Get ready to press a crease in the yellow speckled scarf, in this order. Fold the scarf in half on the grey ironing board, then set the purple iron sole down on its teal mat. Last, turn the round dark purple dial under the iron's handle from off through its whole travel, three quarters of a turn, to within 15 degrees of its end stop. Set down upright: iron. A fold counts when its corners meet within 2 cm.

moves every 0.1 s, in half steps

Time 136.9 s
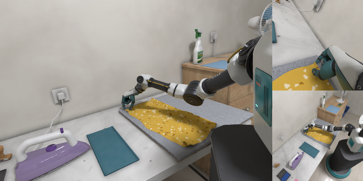C519 R470611492479597491406483529009t515529624i515564625m507543574r490540566l479539559e561572434

hold
R502496498
hold
Rt499500501
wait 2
R502500498t499500500
R500500498
R500500500
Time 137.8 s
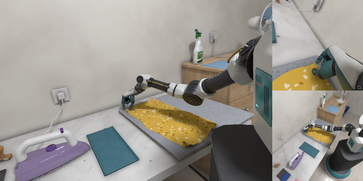C519 R470611492479597491406482530009t516530625i515564625m507543574r490540566l479539559e560572434

R496500502
R494500503
R494500503t498500499
R494500503
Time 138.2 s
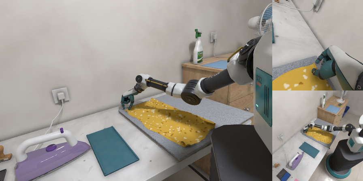C519 R469611493479597491406483530009t516529625i515564625m507543574r490540566l479539559e558571434

R494500503
R492498503t498500500
R494498501
hold
